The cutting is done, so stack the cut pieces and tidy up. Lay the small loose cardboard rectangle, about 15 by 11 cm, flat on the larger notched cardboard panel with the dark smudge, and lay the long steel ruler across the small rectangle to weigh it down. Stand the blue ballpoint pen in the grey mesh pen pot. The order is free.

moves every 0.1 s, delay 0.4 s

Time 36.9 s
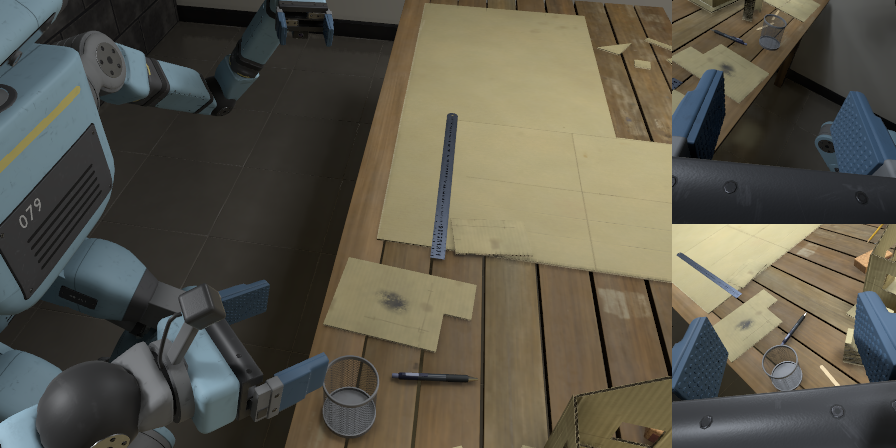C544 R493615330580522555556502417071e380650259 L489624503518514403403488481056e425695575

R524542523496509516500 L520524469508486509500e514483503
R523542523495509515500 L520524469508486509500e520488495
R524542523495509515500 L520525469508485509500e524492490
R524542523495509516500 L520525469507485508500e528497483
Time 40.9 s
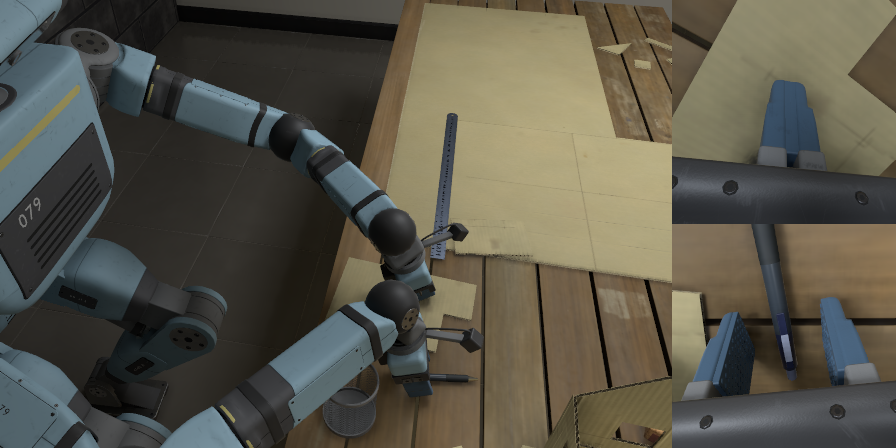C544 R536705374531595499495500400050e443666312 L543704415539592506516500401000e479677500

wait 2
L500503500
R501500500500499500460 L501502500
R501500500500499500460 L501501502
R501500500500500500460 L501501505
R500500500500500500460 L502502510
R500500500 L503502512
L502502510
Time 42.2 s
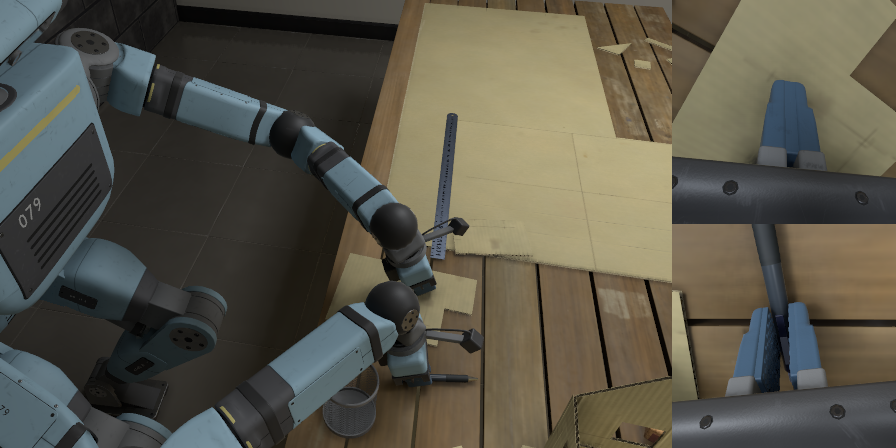C544 R536705373531595499496500400011e443666312 L543704420539592506516500401000e479677504

R500491500500501500500
R500485500501502501500
R499480500502503502500
R498477500504506503500
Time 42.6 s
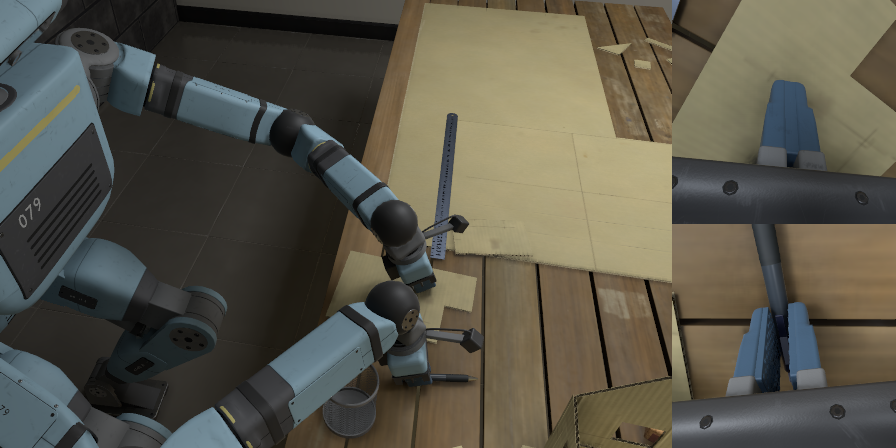C544 R536705373531595499496500400011e443666312 L544704421539592506516500401000e479677505

R498476500506509505500
R497477500508511507500
R496479500509513507500
R496480500510514507500
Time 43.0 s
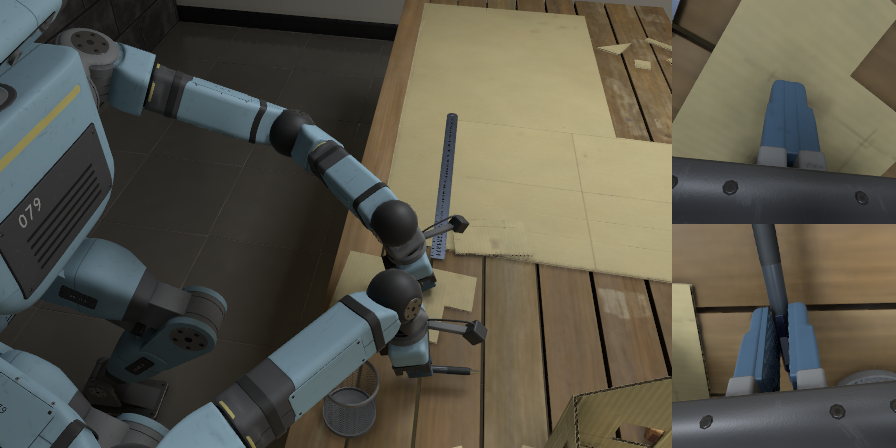C544 R535696373529596500491503400011e444663312 L544704421539592506516500401000e479677505

R496479500510513508500
R496479500509513508500
R497479500509514508500
R497479500510514508500
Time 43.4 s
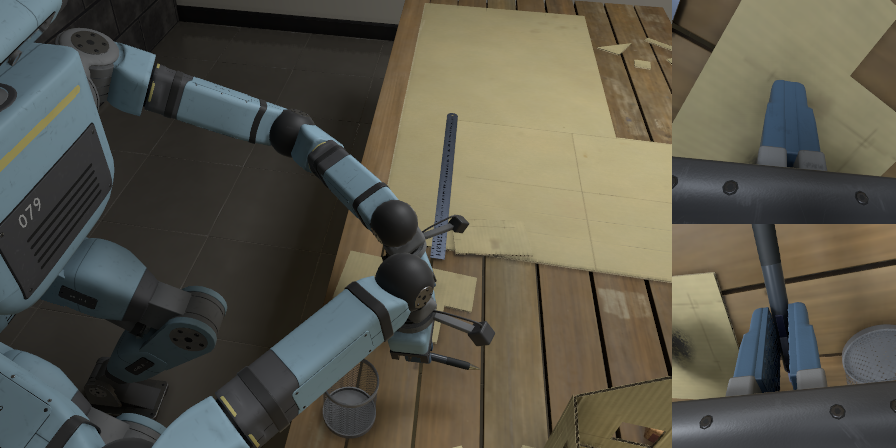C544 R534687373521598508474513404011e445661312 L544704421539592506516500401000e479677505

R496479500510514508500
R496480500510514508500
R497480501510514508500
R497479501509514508500
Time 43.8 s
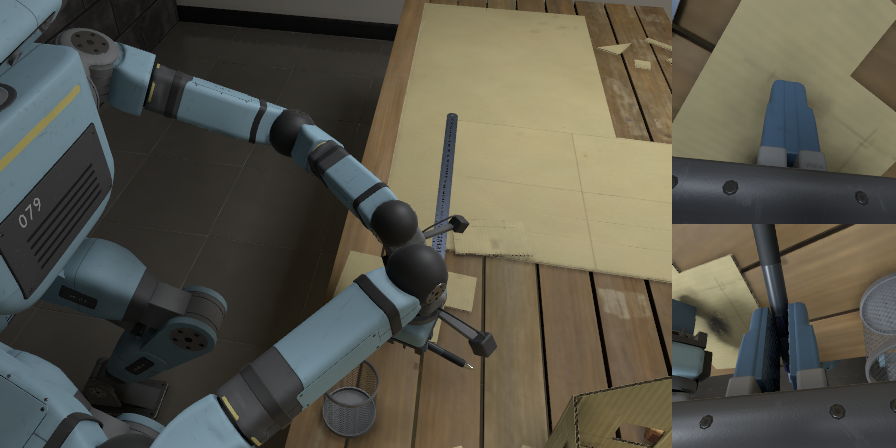C544 R532678373511598519452522415011e446659312 L544704421539592506516500401000e479677505

R496479500509514507500
R495482499510513507500
R493486498510513508500
R490490497510514508500
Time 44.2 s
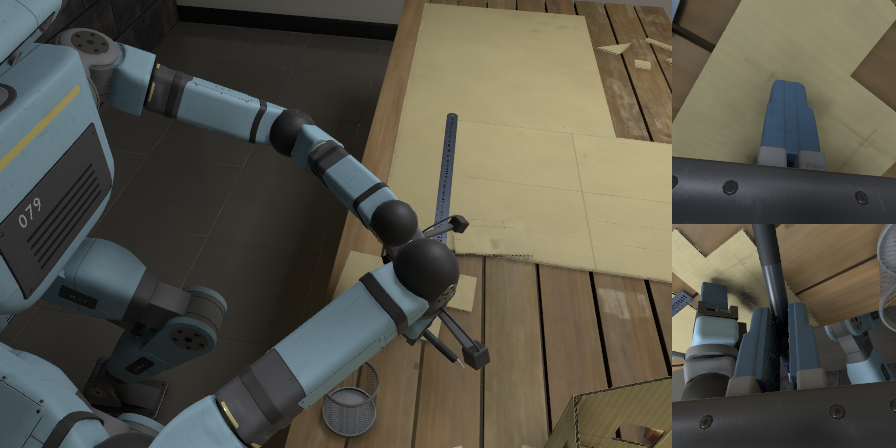C544 R530668374505595532432527431011e446658312 L544704421539592506516500401000e479677505

R488493497510514508500
R487496496510514508500
R486497495510514508500
R485497495510513508500
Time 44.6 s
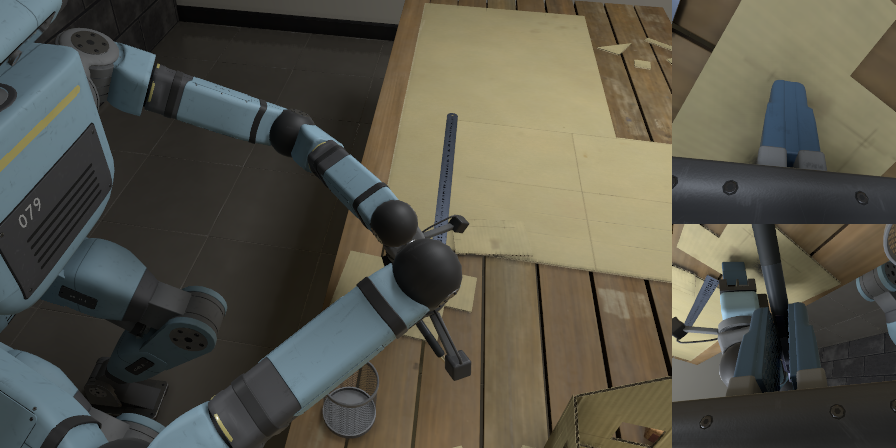C544 R528661373503589545417527451011e445658311 L544704421539592506516500401000e479677505

R485498495510513508500
R486497495510514508500
R486497495510514507500
R486497495509513508500
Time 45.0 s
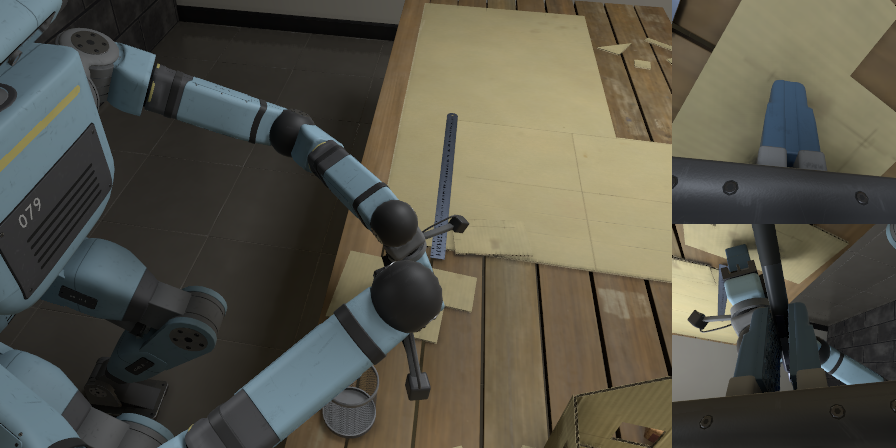C544 R520658371504581559405521478011e439666304 L544704421539592506516500401000e479677505

R487497495509513508500
R488497496509512507500
R490499496508510506500
R493499497505507504500
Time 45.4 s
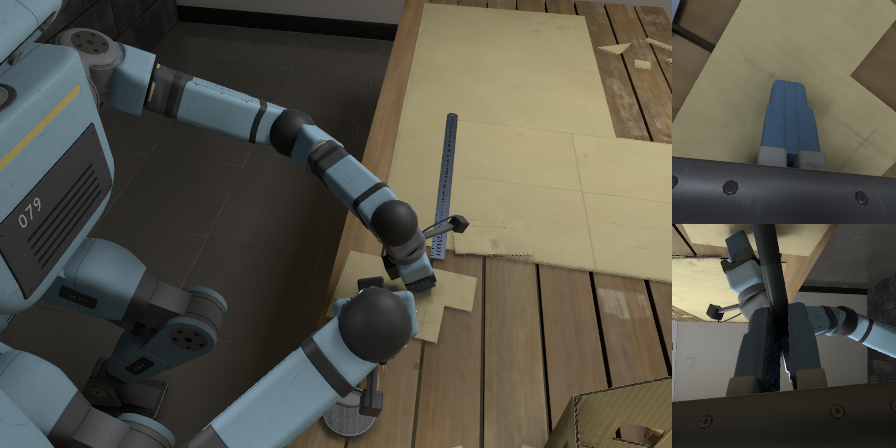C544 R515657369508573568401513498011e433671299 L544704421539592506516500401000e479677505

R496499498503504502500
R498500499502502501500
hold
hold
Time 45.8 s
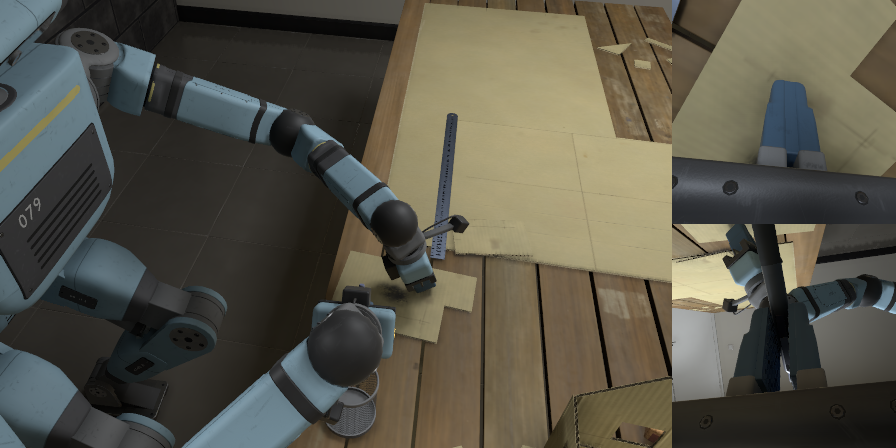C544 R509656367514565574402501517011e426676294 L544704421539592506516500401000e479677505

hold
R500505500 L501498501
R500511498 L501494501
R500520496 L501489503500498500500
R499526495 L502487506500496500500
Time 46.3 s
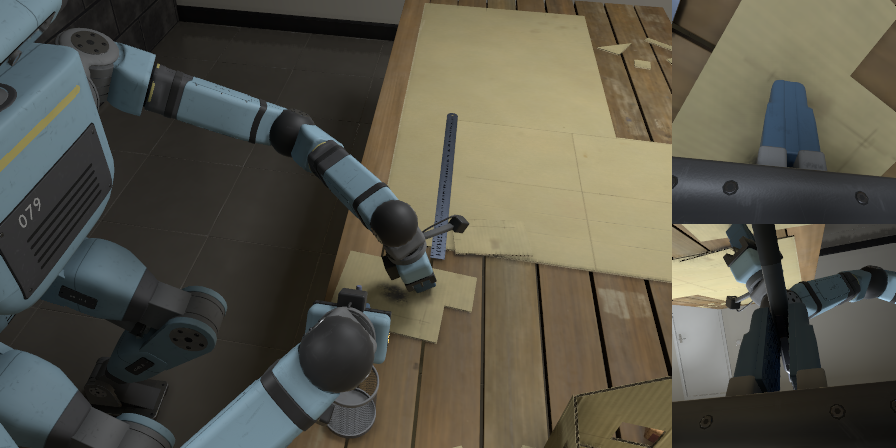C544 R509656367515564575402500519011e425677293 L544704421539592506516500401000e479677505

R499531495 L505489511500492500500
R499532495 L506492517500487500500e503491506
R499531495 L507494520500485500500e505486509
R499528496 L508495522500484500500e504488509
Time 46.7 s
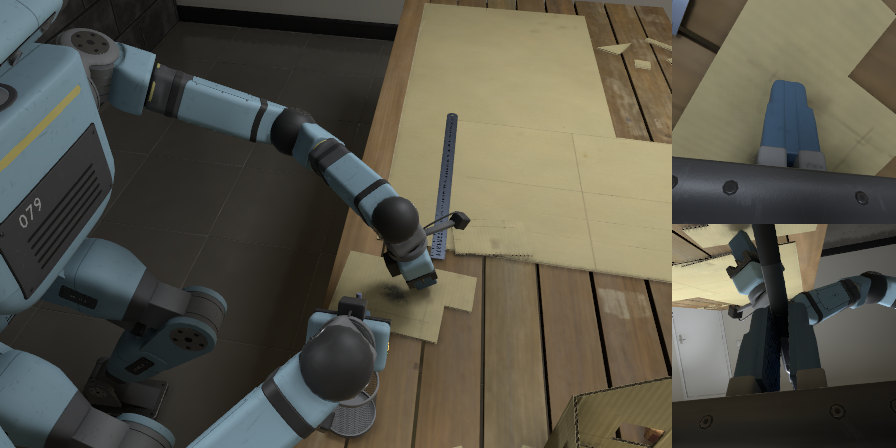C544 R509661366515564575402500519011e423679292 L544702421538592507517500401000e479676505

R500523496 L508496523500483500500e503489509
R500517497 L508496522500483500500e503488509
R500511498 L508496522500484500500e503489507
R500507499 L508496522500484500500e503488507
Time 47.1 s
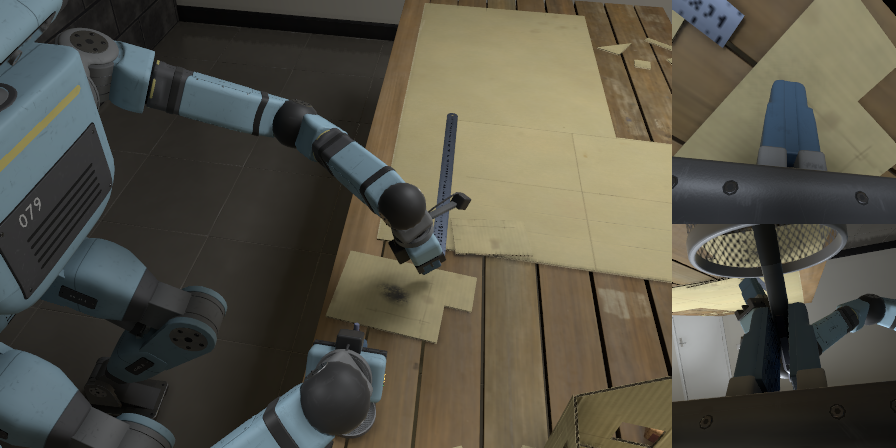C544 R508674364515564576402500519011e418685291 L546698428537592513533500406000e481672508

R500503500 L508496522500483500500e503486508
L507496522500483500500e503489506
L508496522500484500500e501496504
L508498522500484500500e500499503
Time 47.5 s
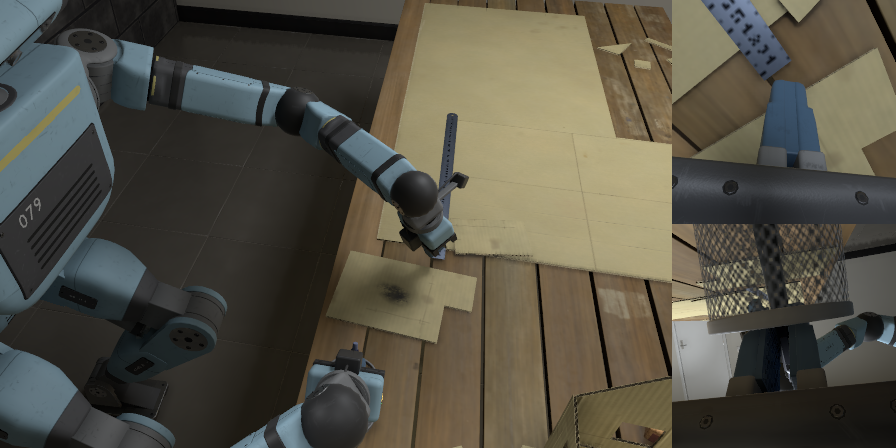C544 R508682362515564575402500519011e415688291 L550696438532592522556500417000e482667512

L507501521500484500500e501495504
L506504519500485500500e502490505
L505505515500489500500e501493505
L504505510500493500500
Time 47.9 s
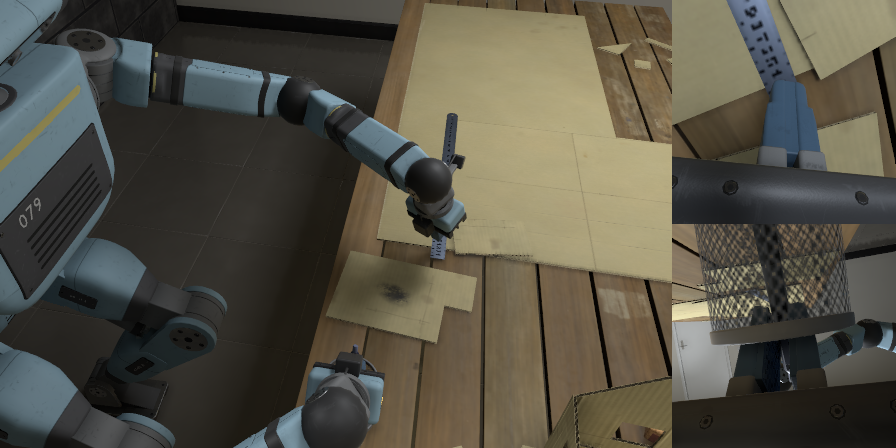C544 R508683362515564575402500519011e415688291 L553694448526592529575500434000e483663515

L502503505
hold
hold
hold
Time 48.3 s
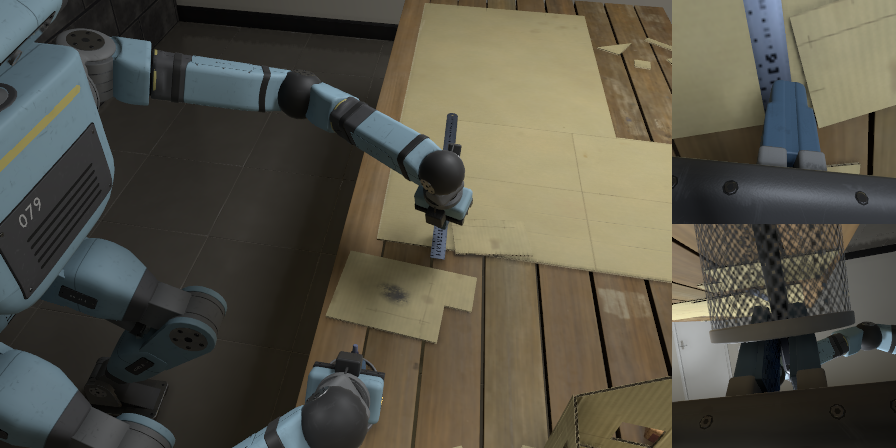C544 R508683362515564575402500519011e415688291 L556695456519592534588499452000e483661517

R500500500500500500513 L500503500
L500505500
L500509500
L500512499
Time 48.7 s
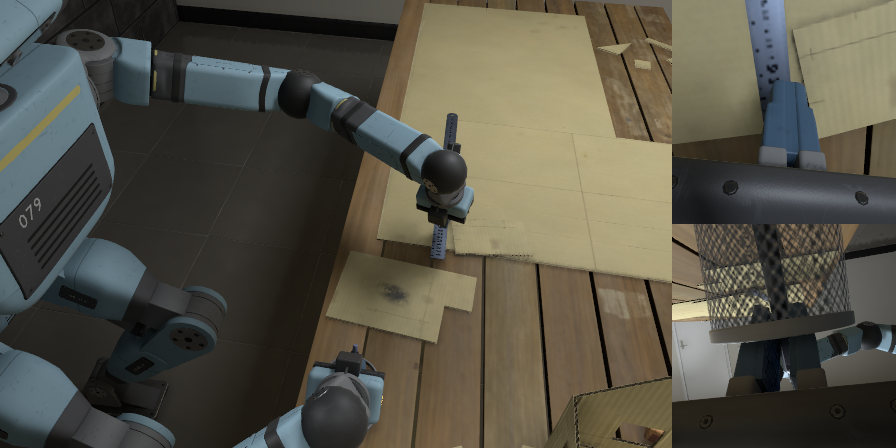C544 R508683362515564575402500519011e415688291 L557696457518592534589500455000e483661517

L501513499
L501512500
R499496498 L500509500
R499492495 L499506499
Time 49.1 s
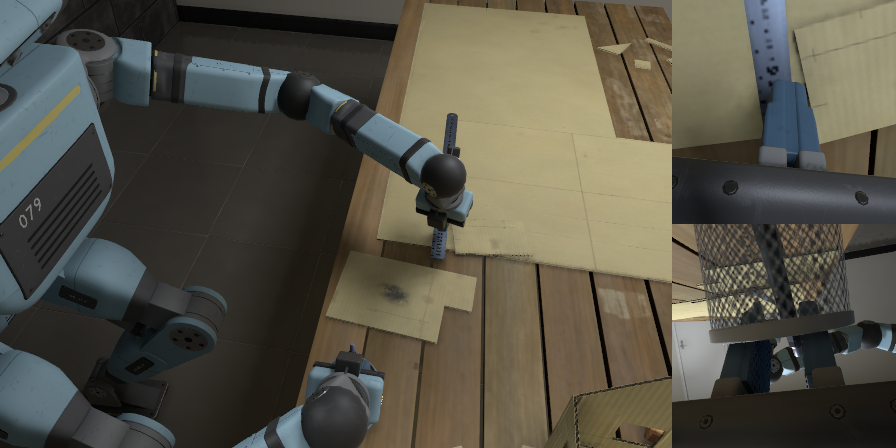C544 R508683362515564575402500519024e415688291 L557699457518592534589500455000e483662517

R498485491 L497503500
R498480488499501500526 L492502502
R497478485496502500500 L486502504
R495477482493502499500 L482502505
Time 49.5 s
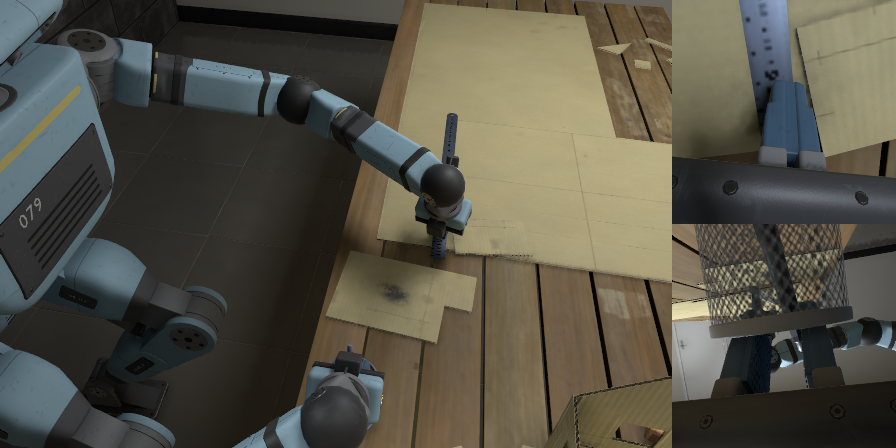C544 R508682362515564575402500519024e415688291 L557704457518592535589500455000e482664516

R494480481490504498500 L479502505
R494484480488506498500 L477502506
R494486480486506498500 L477502505e496499517
R493486480485506498500 L479502505e498493516
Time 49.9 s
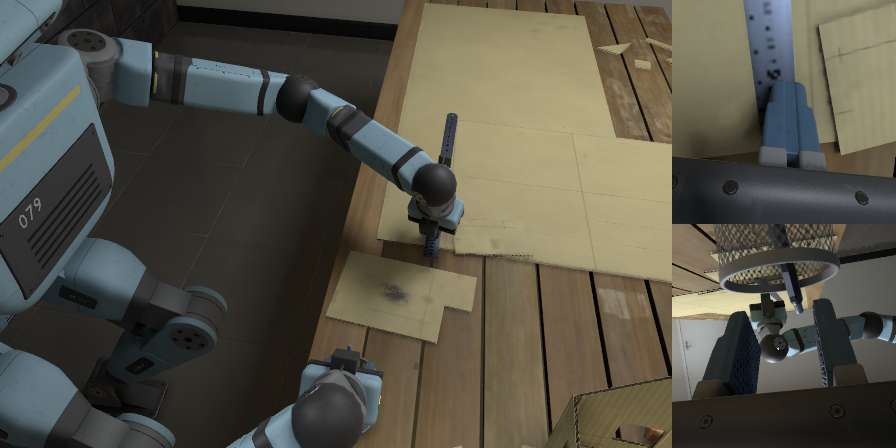C544 R506672355517568571402502521050e415682286 L551704458518592534589499454000e481665521

R493486480484507498500 L484502504e498495512
R493487480484507497500 L490502503
R494486479484506497500 L495502502
R493486479484506498500
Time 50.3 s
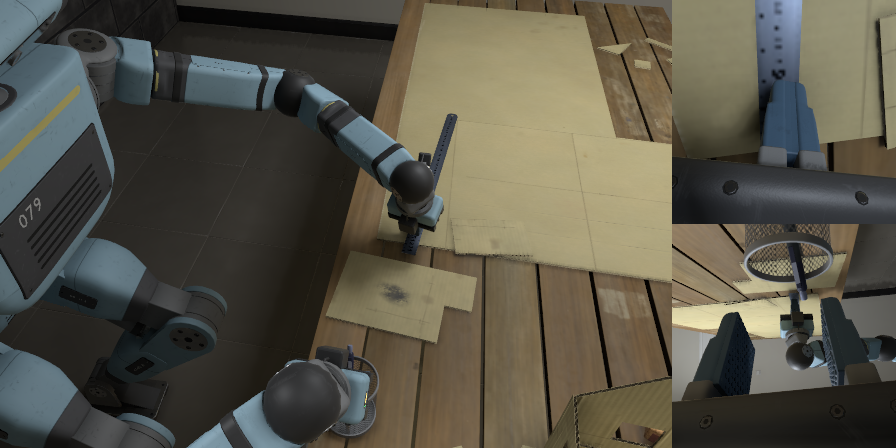C544 R503665346526580554405511529050e412673280 L542704460519592534589499454000e479665528

R493486479485507498500
R493486480485507497500
R493486479484507497500
R493486480484506498500
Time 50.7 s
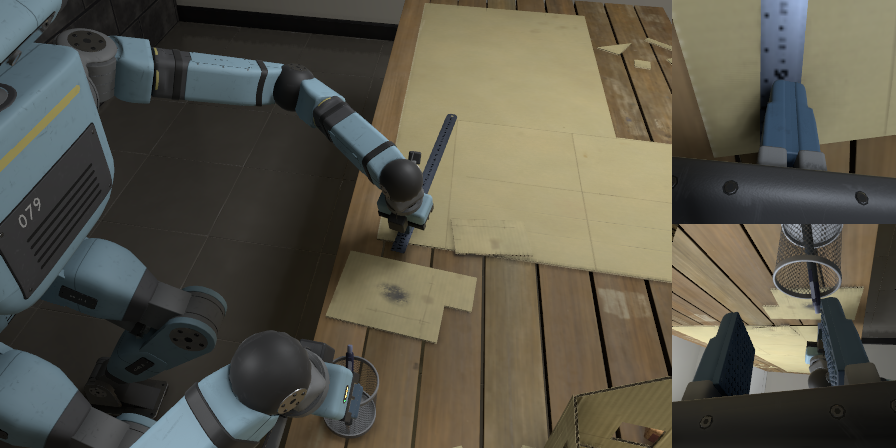C544 R501659338533589533408521534050e411666276 L539704461518592534589499455000e479665530

R493487482486506498500
R495489484489505498500
R497492489492503499500
R498495493494502500500
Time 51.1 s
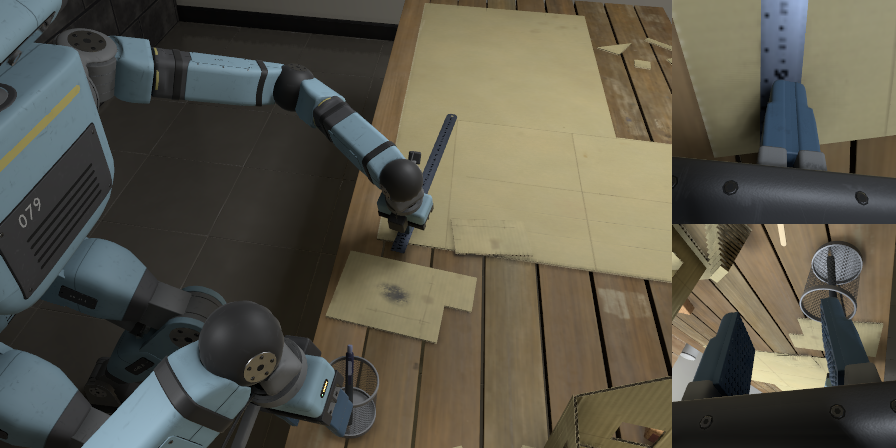C544 R497652327539592504414535537050e409657272 L539704461518592534589499455000e479665530

R499498497
hold
hold
R500500500 L500498500
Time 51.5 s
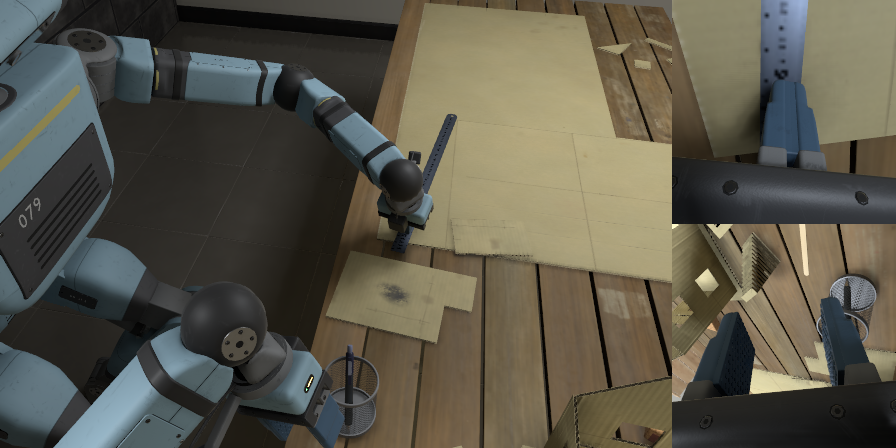C544 R495649322541591491417541537050e408654271 L539704461518592534589499455000e479665530

L501494500
L505489500501502500500
L511486499501505499500
L520488498501510498500
L527492498502514497540
